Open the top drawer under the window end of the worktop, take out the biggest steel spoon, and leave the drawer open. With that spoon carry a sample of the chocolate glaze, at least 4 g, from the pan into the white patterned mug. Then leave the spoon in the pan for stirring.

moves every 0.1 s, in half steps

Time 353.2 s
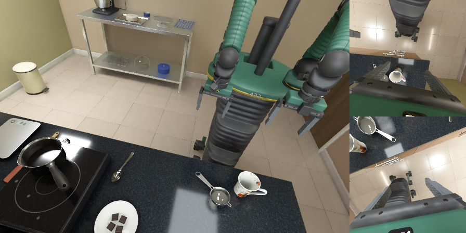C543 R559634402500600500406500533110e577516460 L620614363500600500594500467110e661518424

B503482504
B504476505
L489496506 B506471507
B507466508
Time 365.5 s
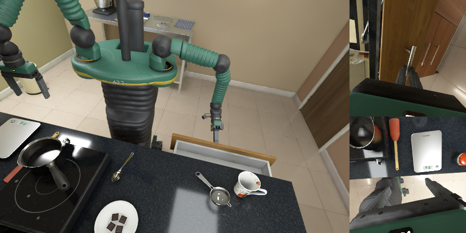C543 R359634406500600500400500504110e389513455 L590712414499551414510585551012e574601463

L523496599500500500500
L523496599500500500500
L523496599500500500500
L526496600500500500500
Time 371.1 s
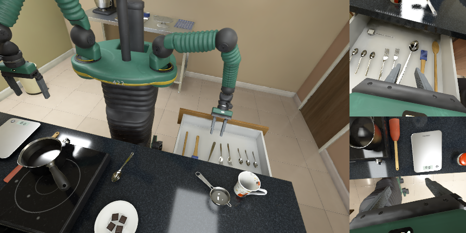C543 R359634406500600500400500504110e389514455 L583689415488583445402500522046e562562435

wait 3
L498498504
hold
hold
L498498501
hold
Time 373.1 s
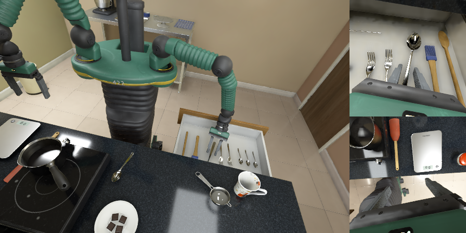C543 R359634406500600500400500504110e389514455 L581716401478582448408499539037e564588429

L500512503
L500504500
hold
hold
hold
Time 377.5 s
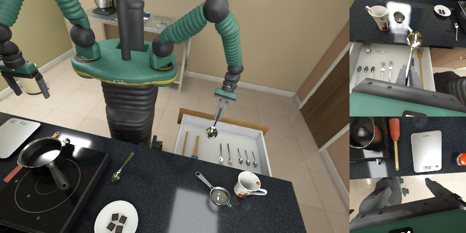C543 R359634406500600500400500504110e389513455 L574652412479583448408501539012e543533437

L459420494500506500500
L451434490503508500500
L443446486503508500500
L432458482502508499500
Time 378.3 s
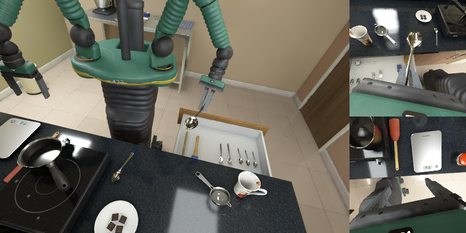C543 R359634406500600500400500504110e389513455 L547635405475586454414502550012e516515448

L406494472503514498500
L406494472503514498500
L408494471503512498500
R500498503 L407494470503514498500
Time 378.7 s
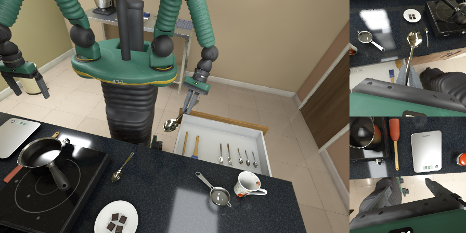C543 R359634406500600500400500504110e389513455 L527634398474588460419503558012e507512454

L405494471503514498500
L404494469503514498500
L405494468502514499500
L405492468502514499500
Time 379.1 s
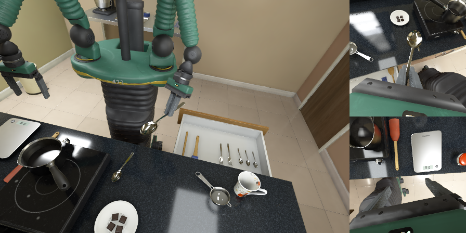C543 R359634406500600500400500504110e389513455 L507634391472590465425503566012e502511457

L405492468503512498500
L404494469503514498500
L403494468502514499500
L404494466502514499500
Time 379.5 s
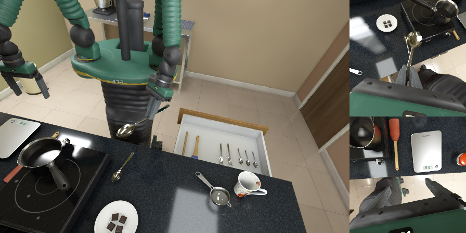C543 R359634406500600500400500504110e389513455 L487634384472591470432503573012e498511454

L404494466503514498500
L403494465503514498500
L403494465503512498500
L403492465503512498500
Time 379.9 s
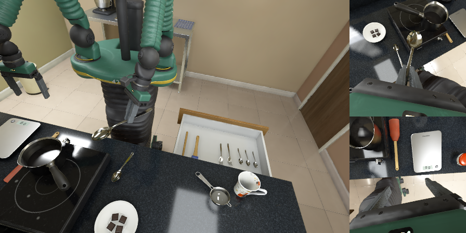C543 R359634406500600500400500504110e389513455 L466633377472593476440502580012e492513447

L403492465503514498500
L403494465502514499500
L403496465502512499500
L402494463502512499500
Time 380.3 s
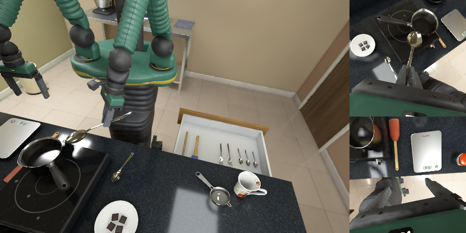C543 R359634406500600500400500504110e389513455 L445633369472594481448501585012e483518438

L400494465503514498500
L404494466503514498500
L414496469502512499500e464538457
L436496477500508500500e483530462
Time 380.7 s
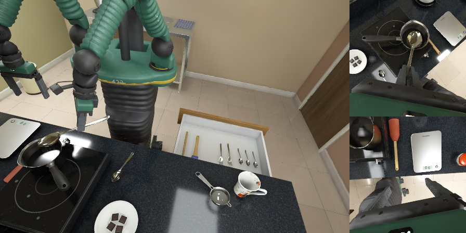C543 R359634406500600500400500504110e389513455 L426633362474596487456500590012e473525429

L460494486500504500500e494522474
L485494494
hold
hold
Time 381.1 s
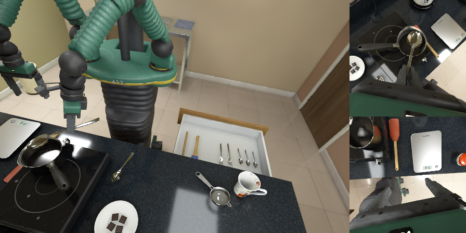C543 R359634406500600500400500504110e389513455 L418633359474596488458500591012e472528426

hold
L501496502
hold
hold
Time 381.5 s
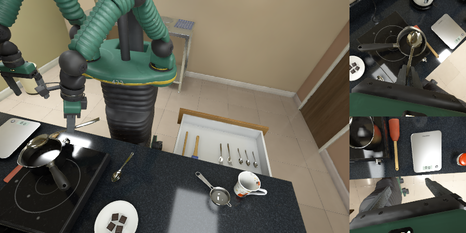C543 R359634406500600500400500504110e389513455 L418633359474596488458500591012e472528426

Le516502488
Le526502482
Le528504480
L502500499
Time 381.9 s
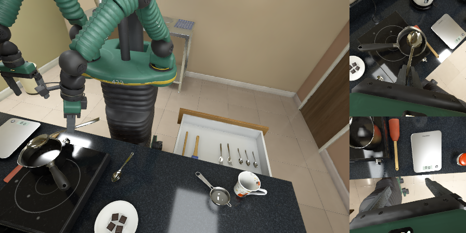C543 R359634406500600500400500504110e389513455 L418633359474596488458500591012e476528423

L495506497503500495500
L489510496505500491500
L488512494506502488500
L488516494504500486500
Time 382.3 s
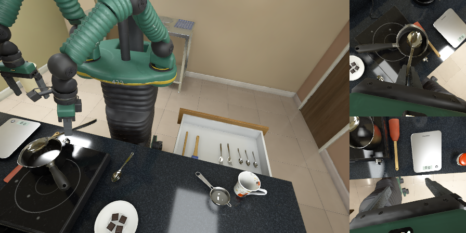C543 R359634406500600500400500504110e389513455 L416636358481598492459500591012e472532420

L488524494506500482500
L486532496508500484500e462552469
L486536496506500485500e473554466
L488534494503500490500e479546471
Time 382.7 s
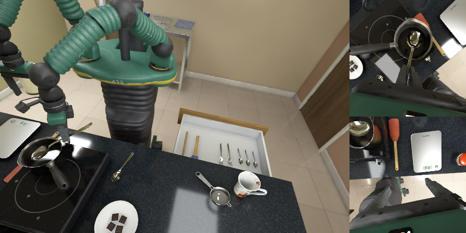C543 R359634406500600500400500504110e389513455 L413643356494600497458500591012e464542414

L491532495
L493528498
L496520501498500504500
L498512501498500504500
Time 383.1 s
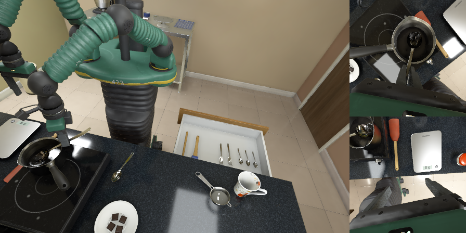C543 R359634406500600500400500504110e389513455 L411649355494600497459500591012e462547412

L500506500498500504500
L501504502498500504500
hold
hold
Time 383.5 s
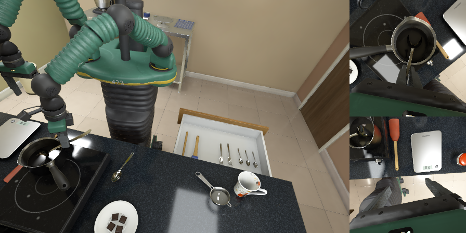C543 R359634406500600500400500504110e389513455 L411650355491600496458500591012e463547412

hold
hold
hold
hold
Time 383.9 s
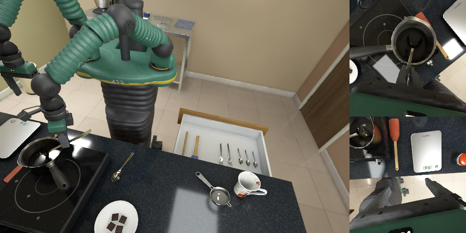C543 R359634406500600500400500504110e389513455 L410650355491600496459500591012e463547412

hold
L505490503498500507500
L513480507491500520500
L519468511487500531500
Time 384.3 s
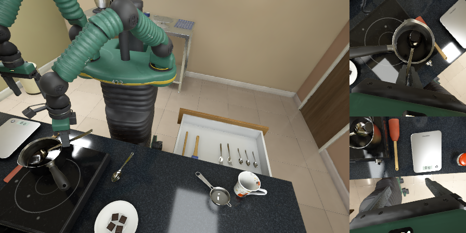C543 R358634405500600500400500504110e389513455 L412648356482598491459500591012e466543413

L523462513485500535500
L522464511485500535500
L520474509485500535500
L516482508487500528500
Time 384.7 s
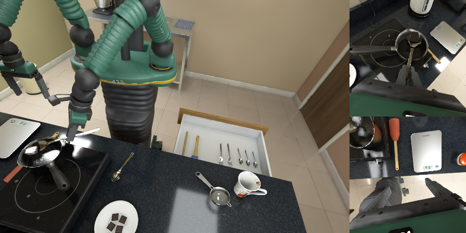C543 R359634406500600500400500504110e389513455 L416642358458589480458500591012e483532416

L509488505494500515500
hold
hold
hold
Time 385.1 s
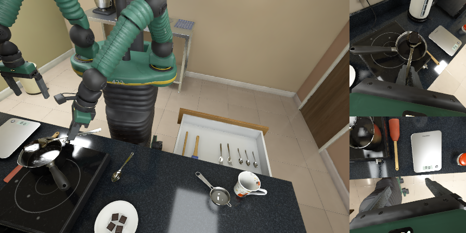C543 R359634406500600500400500504110e389513455 L416642358455587479458500591012e488532416

hold
hold
hold
hold
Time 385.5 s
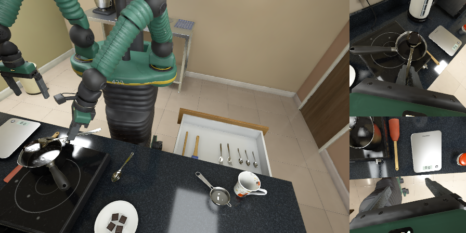C543 R359634406500600500400500504110e389513455 L416642358455587479458500591012e488532416

hold
hold
hold
hold
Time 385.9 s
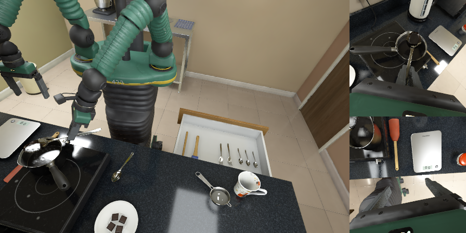C543 R359634406500600500400500504110e389513455 L416642358455587479458500591012e488532416

hold
hold
hold
hold
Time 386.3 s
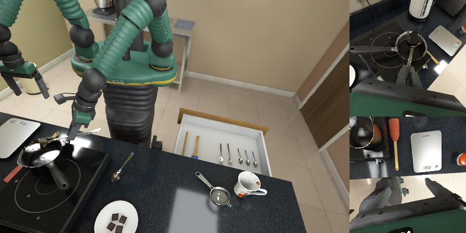C543 R359634406500600500400500504110e389513455 L416642358455587479458500591012e488532415

hold
hold
hold
hold
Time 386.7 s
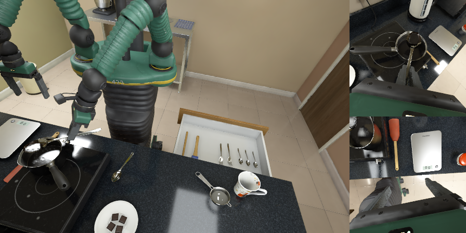C543 R359634406500600500400500504110e389513455 L416642358455587479458500591012e488532416

hold
hold
hold
hold
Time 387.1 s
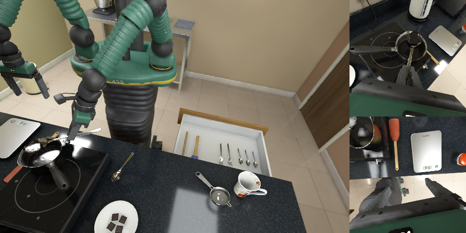C543 R359634406500600500400500504110e389513455 L416642358455587479458500591012e488532416

hold
hold
hold
hold
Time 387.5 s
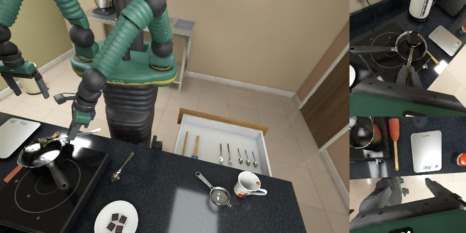C543 R359634406500600500400500504110e389513455 L416642358455587479458500591012e488532416

hold
hold
hold
hold
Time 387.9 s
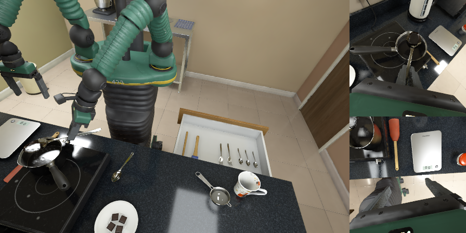C543 R359634406500600500400500504110e389513455 L416642358455587479458500591012e488532415

hold
hold
L506496501
L508496501
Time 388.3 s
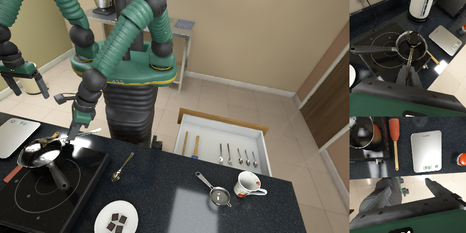C543 R359634406500600500400500504110e389513455 L417642358455587479458500591012e488532415

L512496503
L518494503
L538492506498496501500
L560492508498490501500
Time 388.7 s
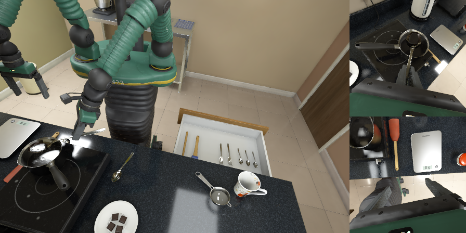C543 R359634406500600500400500504110e389513455 L422641358455587478456501590012e491530416

L580492510501486502500
L590492513501484502500
L594492512500484500500
L594494512500484500500
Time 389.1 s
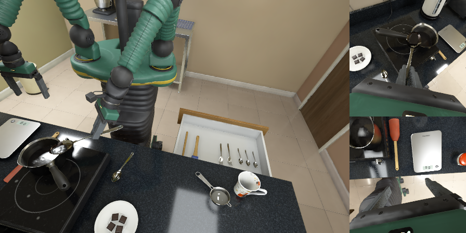C543 R359634406500600500400500504110e389513455 L441640360458587473446500584012e502526422

L591494512500484500500
L591494512500484500500
L591494512500484500500
L590492513501482502500e549492533
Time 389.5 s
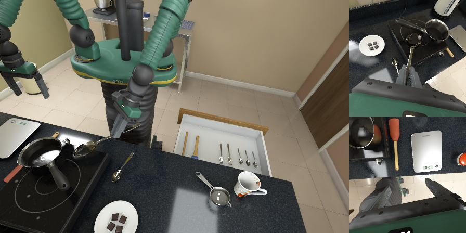C543 R359634406500600500400500504110e389513455 L460639362461586468436500577012e512523429

L588492511501482502500e546494532
L590494510500484500500e540496534
L589494509500484500500e537496534
L587494510500482500500e535496534
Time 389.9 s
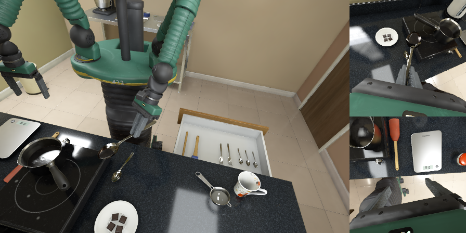C543 R359634406500600500400500504110e389513455 L479638364465586464427500568012e521521437

L587494510500482500500e532498533
L587494510500484500500e531500532
L586494508500484500500e526500530
L587494507500482500500e525500528
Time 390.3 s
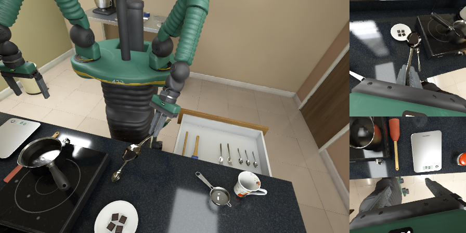C543 R359634406500600500400500504110e389513455 L497638365470586460419499559012e528521444

L586496508500482500500e524502527
L586496508500484500500e522504524
L585498507500484500500e522506521
L585498507500484500500e521506519
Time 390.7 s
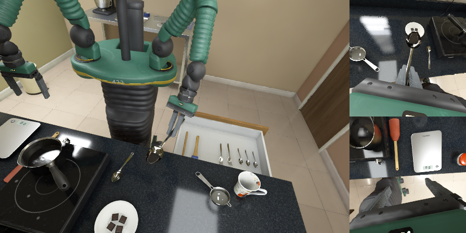C543 R359634406500600500400500504110e389513455 L516638366475587457413499548012e533522449

L585498504499482498500e520506515
L585500504499482498500e520508512
L583500505500482500500e520510512
L583500505500484500500e520512509
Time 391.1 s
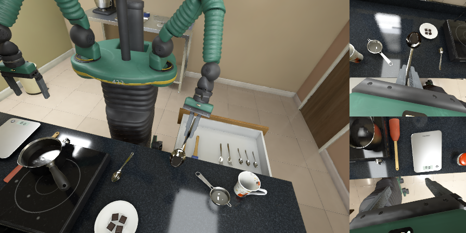C543 R359634406500600500400500504110e389513455 L534638367481587454407499537012e537524452

L585500504499484498500e521512507
L585502504499484498500e521512504
L584502502500482500500e520514502
L581500502500482500500e521516501
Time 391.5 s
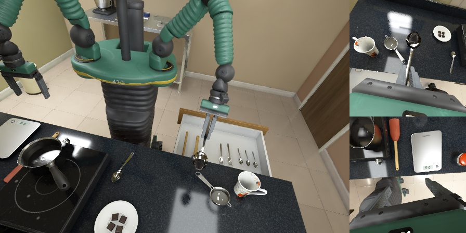C543 R359634406500600500400500504110e389513455 L552640367486587452403499525012e542526454

L581500502499484498500
L582500501499484498500
L582502501499484498500
L581500499499482498500
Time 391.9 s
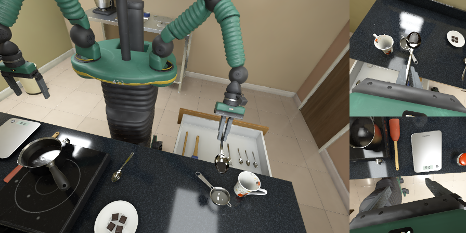C543 R359634406500600500400500504110e389513455 L570641366492587451401499514012e547530453

L577500500500484500500
L572500501500486500500
L554498500499488498500
L534498501499492498500
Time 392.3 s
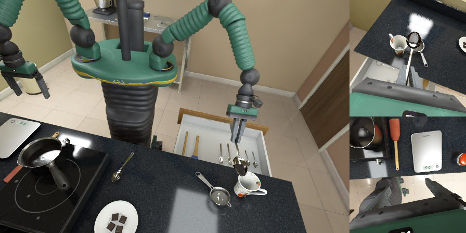C543 R359634406500600500400500504110e389513455 L584641366497587450400499504012e550534451

L514496502499496498500
hold
hold
hold
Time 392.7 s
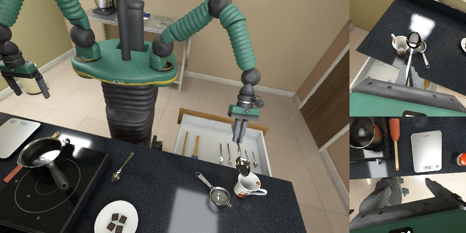C543 R359634406500600500400500504110e389513455 L585641366498587450400499503012e551534451

hold
L497494502
hold
hold
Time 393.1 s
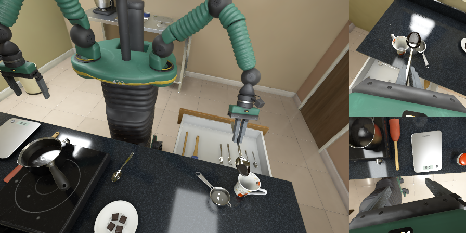C543 R359634406500600500400500504110e389513455 L585641366498587450400499503012e550534451

hold
L500496500
L506496501
L514500499
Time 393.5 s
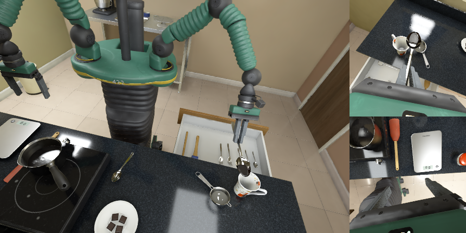C543 R359634406500600500400500504110e389513455 L586641366498587450400499503012e551535451

L522506495
L529512492499500498500e522526493
L535518493e525530493
L536520494e523532490
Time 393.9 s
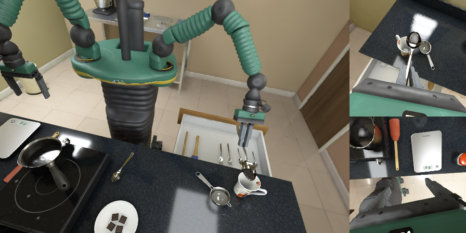C543 R359634406500600500400500504110e389513455 L593645364498587450400499503012e555540449

L533518494499500496500e518530488
L526508494500500487500e504512486
L516500498504502479500e488492482
L508494501506504472500
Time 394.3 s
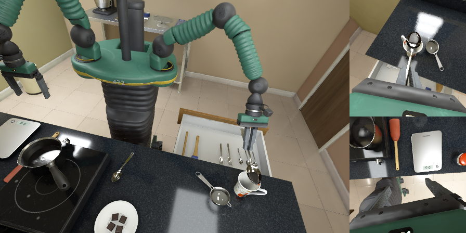C543 R359634406500600500400500504110e389513455 L598648362506587452401510505012e556542446

L501492502507506467500
L501490502505506465500
L501490502507504467500
L501492502507504467500
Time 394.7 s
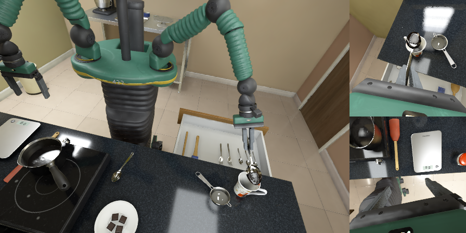C543 R359634406500600500400500504110e389513455 L599647362526586455406533509012e547536439

L501492502508506465500
L501492502508506465500
L501490502507506467500
L500490503507506467500
